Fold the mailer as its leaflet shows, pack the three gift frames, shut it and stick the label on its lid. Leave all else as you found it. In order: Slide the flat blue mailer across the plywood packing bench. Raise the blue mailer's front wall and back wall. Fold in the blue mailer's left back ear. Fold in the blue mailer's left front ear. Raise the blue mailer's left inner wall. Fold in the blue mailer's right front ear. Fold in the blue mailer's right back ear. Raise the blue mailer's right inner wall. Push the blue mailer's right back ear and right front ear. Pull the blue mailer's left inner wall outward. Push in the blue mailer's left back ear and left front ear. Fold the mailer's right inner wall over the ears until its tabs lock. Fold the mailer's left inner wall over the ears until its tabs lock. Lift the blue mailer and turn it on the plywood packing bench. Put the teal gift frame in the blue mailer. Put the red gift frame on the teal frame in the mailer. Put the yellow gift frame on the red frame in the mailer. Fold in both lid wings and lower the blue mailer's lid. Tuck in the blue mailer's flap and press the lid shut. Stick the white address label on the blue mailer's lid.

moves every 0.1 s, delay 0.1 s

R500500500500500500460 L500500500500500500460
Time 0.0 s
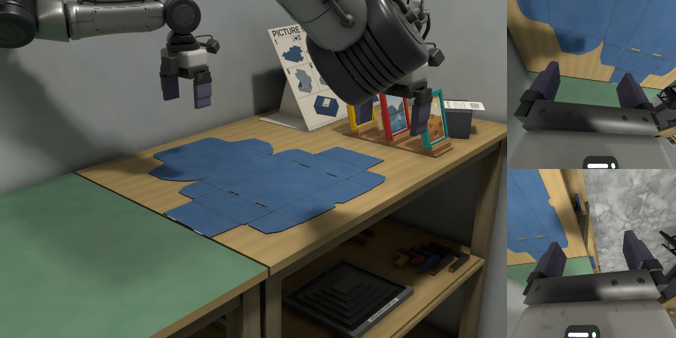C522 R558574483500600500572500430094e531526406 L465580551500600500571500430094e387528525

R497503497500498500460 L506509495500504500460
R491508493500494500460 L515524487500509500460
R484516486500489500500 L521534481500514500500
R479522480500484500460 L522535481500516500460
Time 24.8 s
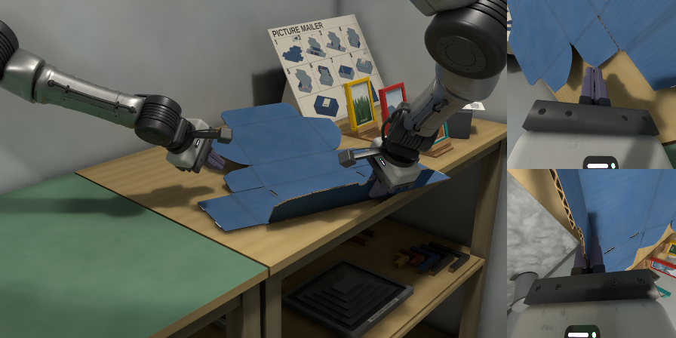C522 R560616511479586546463449578003e568525427 L479609531555567549459573446000e380542505

L484509504513513505500
L484509503512513505500
L487507502510511504500
L490504502507507503500
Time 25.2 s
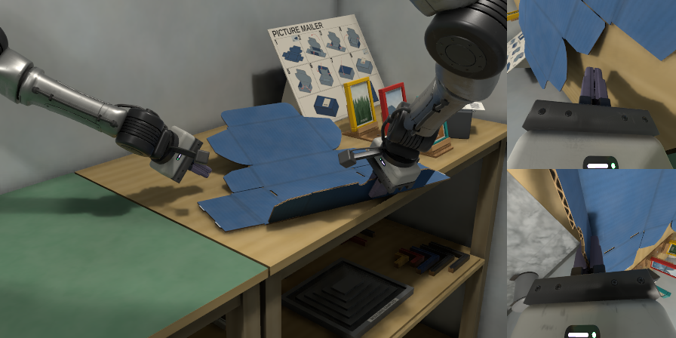C522 R560616511479586546463449578003e568525427 L473612532560563550445578468000e375541506

L495503500504504501500
hold
L500500500500500500500
hold
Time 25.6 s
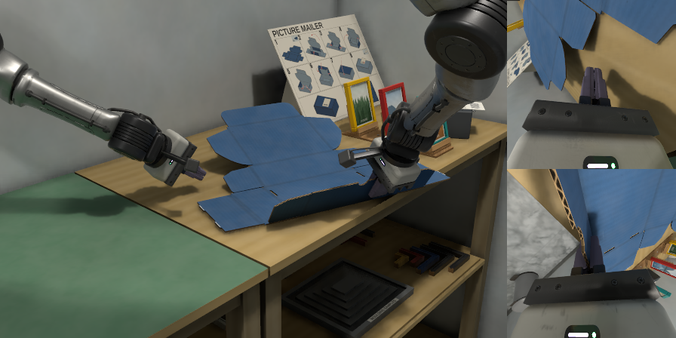C522 R560616511479586546463449578003e568525427 L471613532561561550444578473000e374541506

hold
R501498500498500503500 L506511503498500504500
R501495500497500505500 L512520506496500508500
R503493501496500506500 L512514505497500506500
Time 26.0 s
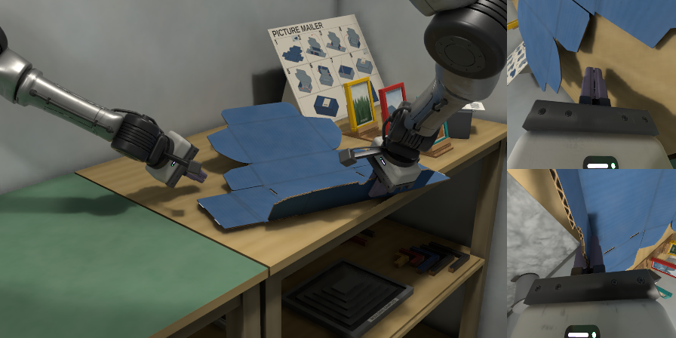C522 R560615511476586545464449578003e569524427 L474617534558566548439574471000e380541507

R502494501496500507500
R499497501497501505500
L501501500
L513502506
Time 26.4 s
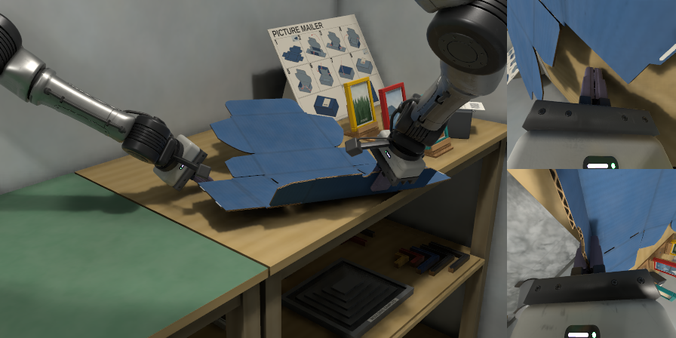C522 R560613512471586543468449580003e569523428 L475618534556568548438572470000e382540508

L524500510
L526489507501500499500e520495508
L521476500501500498500
L519468495502499496500
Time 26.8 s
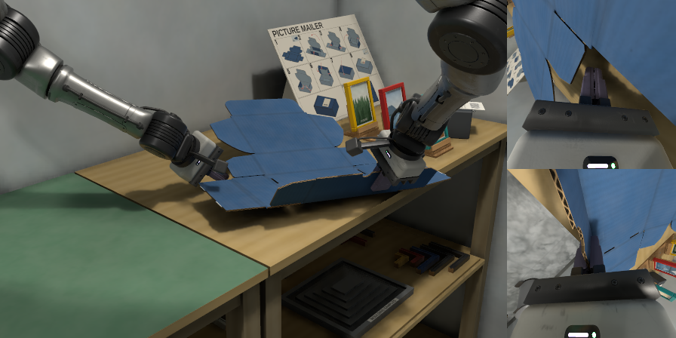C522 R561613512471586543467449580003e569524428 L485614536557566548439574471000e390539510

L522466495504499494500
L527473498504499493500
L528483504503500493500
L526491513501502494500
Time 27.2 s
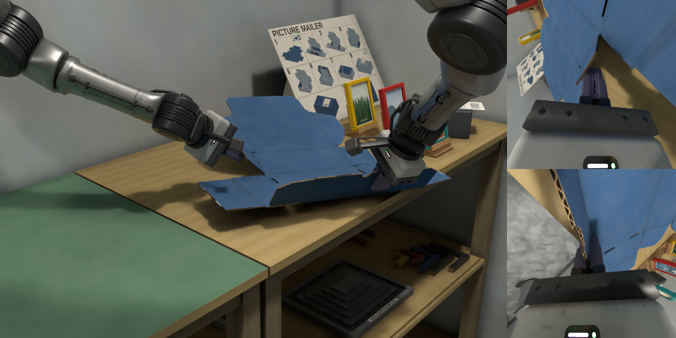C522 R561613512472586543468449580003e569524428 L495603536562559552446580474000e393539510

L524497518498505496500
R500500499498499501500 L527503508496507497500
L532507495496507497500
L531504495496506497500
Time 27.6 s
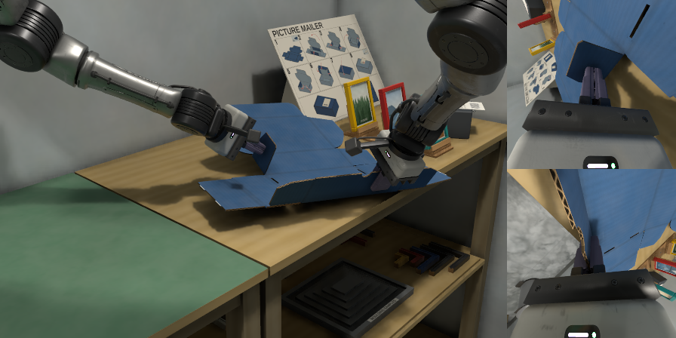C522 R561613512472586543467450580003e569523428 L505603540569557545448582475000e400537511

L524500507497505498500
L514502513497505499500
R498501500 L507508509497504499500
L500506502498503499500
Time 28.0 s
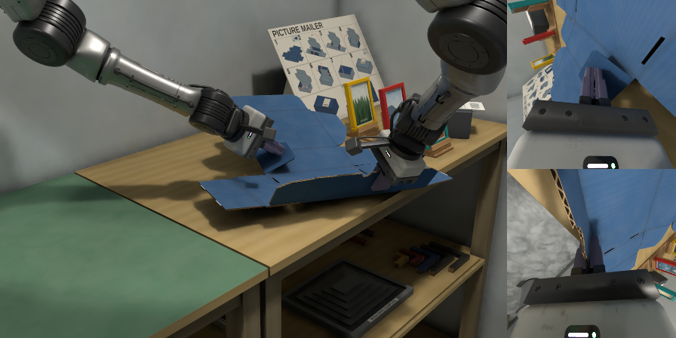C522 R561613512472586543468450580003e569523428 L514604542573557537449582475000e411535511

L493499498
L478489491
L462483483e449498518
L452486478e442500512
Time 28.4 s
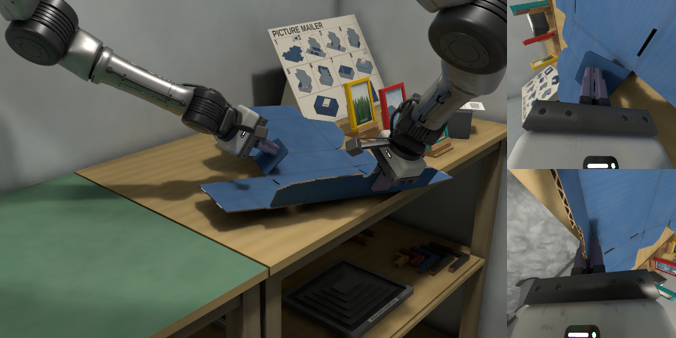C522 R561613512472586543467450580003e569523428 L508602539574557535449582475000e407534513

L453492475e446503502
L463499469501499500500e457509491
L475503464
R500500499 L492506456501498501500
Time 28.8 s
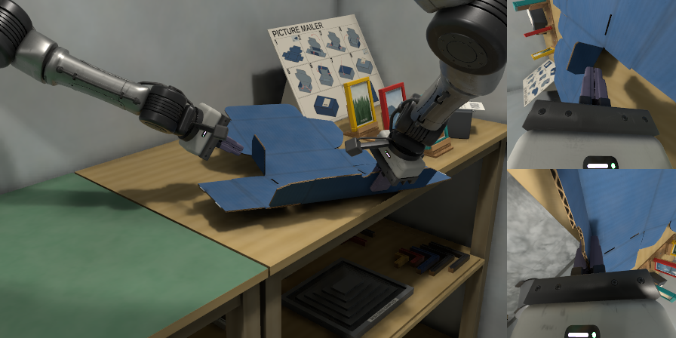C522 R560614512471586542467450580003e569523428 L491599528574557536449582475000e385535515

L506507452502497501500
L515508448502497501500
L515508447502497501500
L515508448502497501500e518517465
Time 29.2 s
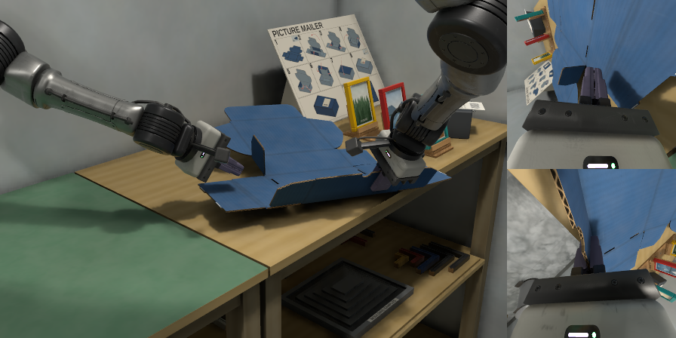C522 R561613512471586542467450580003e569523428 L493602508572557540449582475000e384543503

L515508448502497501500e520515465
L517508450502497501500e522513465
L518508452501497501500e524510465
L520508457
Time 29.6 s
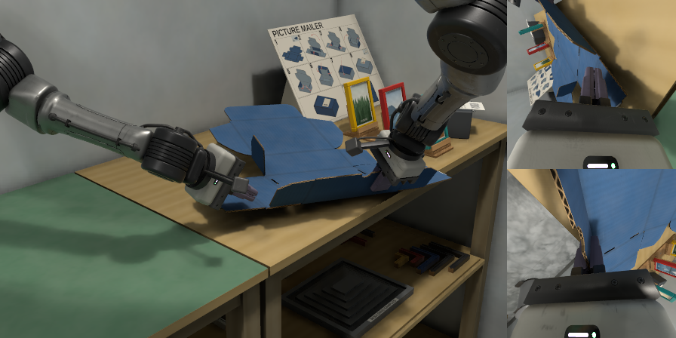C522 R561613512471586542467450580003e569524428 L499606486569557545449582475000e392550488

L522507464
L525505485
L526503507
L518499524
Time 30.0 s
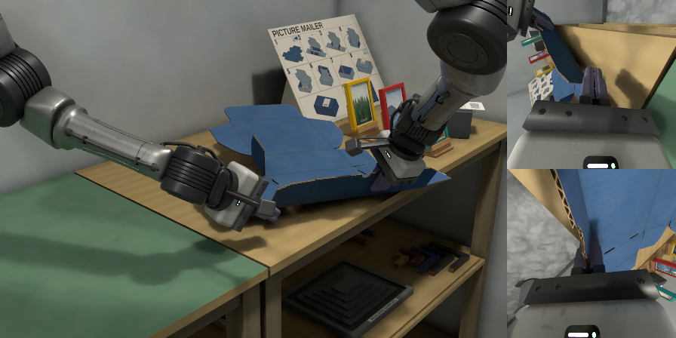C522 R561614511471586542467450580003e569523428 L509608475568557546449582475000e404552476

L508495529
L501491530
L502489530
L509489529
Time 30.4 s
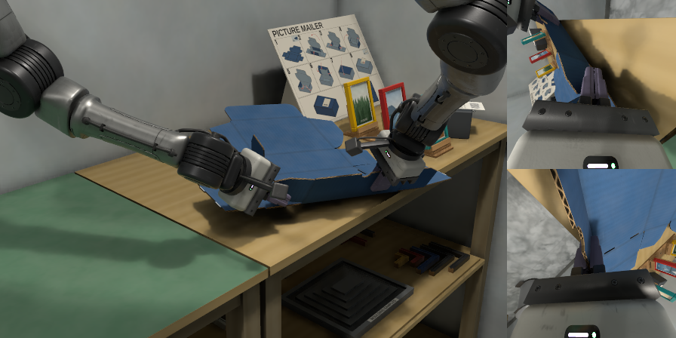C522 R561613512471586542467450580003e569523428 L513606487568557545448582475000e407550481

L514491531e512490519
L511494538e510489523
L505497545e506489524
L508501533
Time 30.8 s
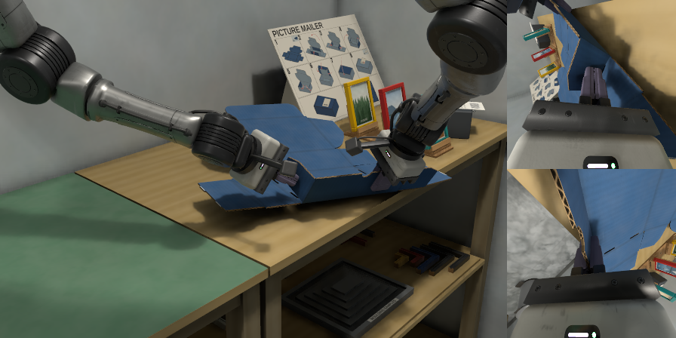C522 R561613512471586542468450580003e569523428 L517603504568557545448582475000e411545492

L515503515
L514503502
hold
L499501500
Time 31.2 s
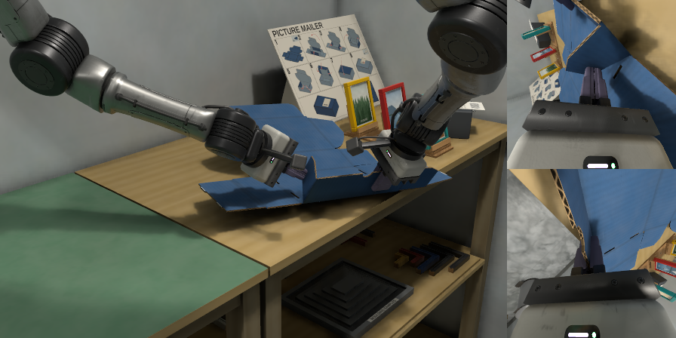C522 R561613512471586542467450580003e569523428 L522604508568557545448582475000e416543492

hold
hold
hold
L497498499
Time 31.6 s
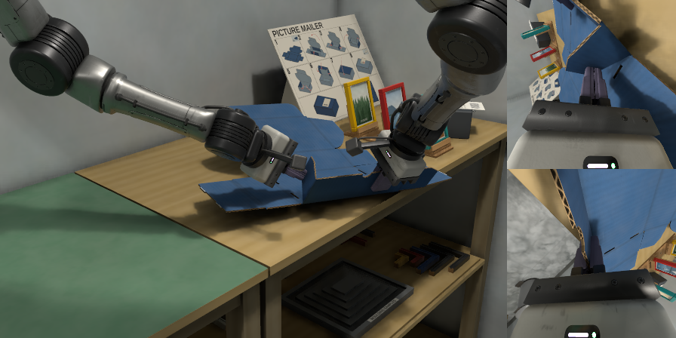C522 R561613512471586542467450580003e569523428 L522604508568557545448582475000e416543492

L493496496
L478491489
L463488482
L453490479
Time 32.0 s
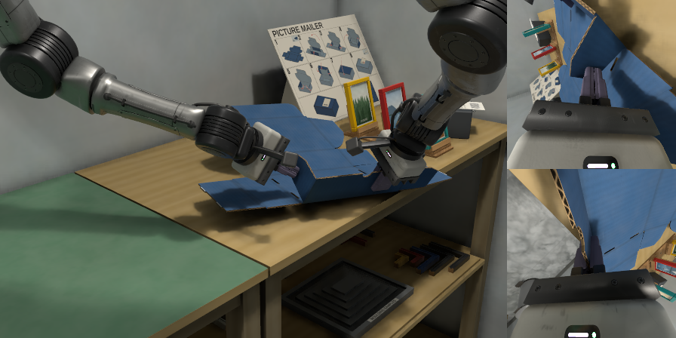C522 R561613512471586542467450580003e569523428 L516601505568557545448582475000e411544493

L452495481499501500500e452506504
L452503485498503501500e453502506
L450510490497504502500e454499506
L449515492495504502500e454496505
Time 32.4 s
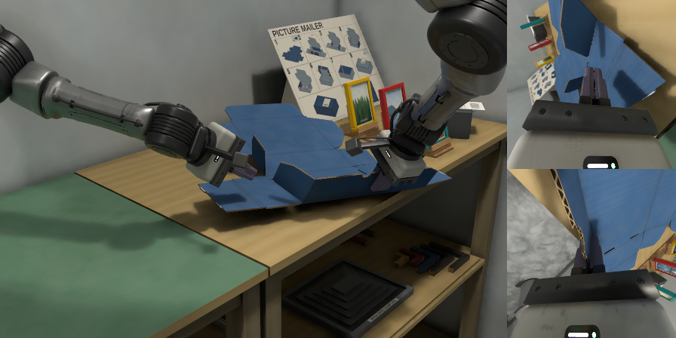C522 R561613512471586542467450580003e569523428 L493601497569560541446580474000e386547496

L450516493495504502500e456494505
L457520494496504502500
L467525496496504501500
L481533497
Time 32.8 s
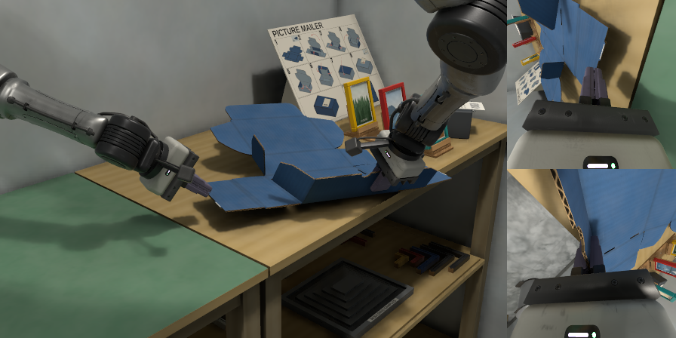C522 R561613512471586542467450580003e569523428 L476608495569563534443577472000e373545497

L494537500
L513525505
L526507512500500501500
R500501500499500500500 L522489512499500504500
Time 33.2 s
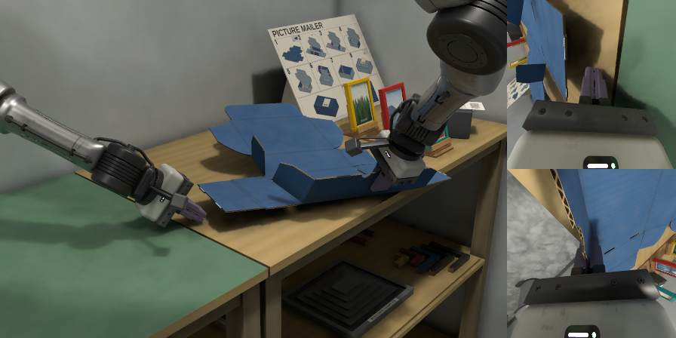C522 R561613512471586542467450580003e569523428 L478619497570564532442577472000e377548493

R499502500500500499500 L510479506497500506500
R498504500500500498500 L505469504e502487526
R497505499501500497500 L511463506500500500500e503489522
R498505499501500496500 L522464510502500497500e510491517
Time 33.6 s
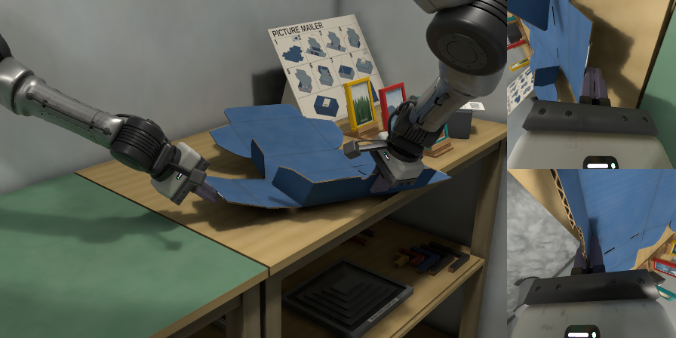C522 R560614512474586543466450579003e569524428 L482609499566568531438573470000e379544501

R499505499501500496500 L529470514502500496500
R499504500501500497500 L537478517
L541488520501500498500
R499501499500500499500 L543497521
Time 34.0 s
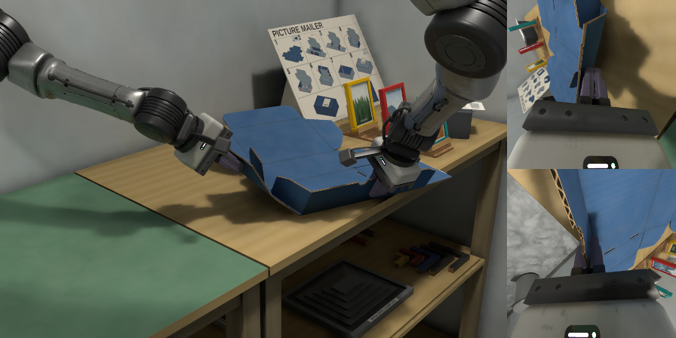C522 R560616511478586546463449578003e568524427 L497598506569565532442576472000e390540508

L540504520
L536509518
L532512516
R500501500 L527513513
